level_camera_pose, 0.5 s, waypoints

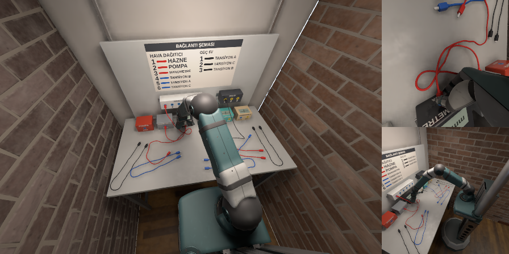R -48 764 661, 38 69 61, -74 62 -24, 0, tips 19 37 124, 16 57 127, 6 45 63. Base. Head -7 50. Camera 811, 0 77 64, 100 0 0
R488691415538569561426562476000t500500500i500500500m500500500 B500500500 E500500

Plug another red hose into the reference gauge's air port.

R488691415539569561426563476020t495484500i499515498m500499511
